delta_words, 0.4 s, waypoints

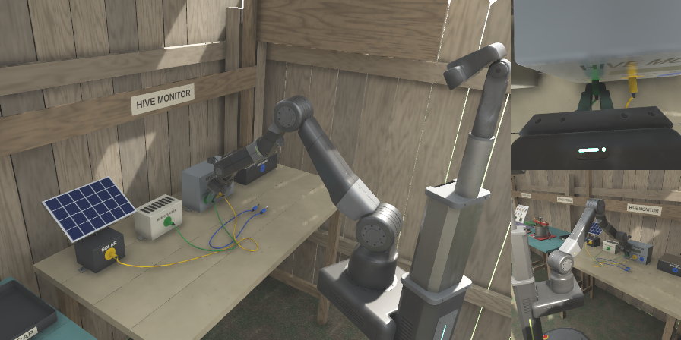R -150 787 1485, -41 87 28, 56 0 83, 13. Base. Camera 841, 2 40 92, 100 -4 0

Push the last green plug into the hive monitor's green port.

R right 1 up 1 near 1 tipaway 0 open 21
